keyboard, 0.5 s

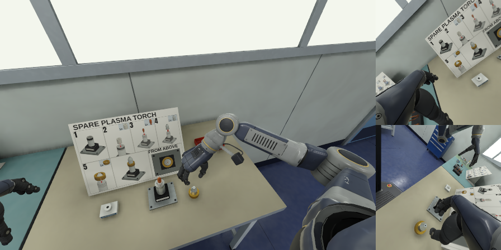R 22 494 306, -1 100 0, -93 -1 -38, 38, tips 15 20 124, 24 73 125, 6 73 125, -10 41 66, -21 39 59. L -414 402 156, 0 100 0, 27 0 -96, 96, tips 15 12 123, 21 -106 124, 4 -106 125, -13 -107 122, -28 -104 102. Base. Camera 614, 0 63 78, 100 0 0

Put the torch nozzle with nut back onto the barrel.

R> d3 f34
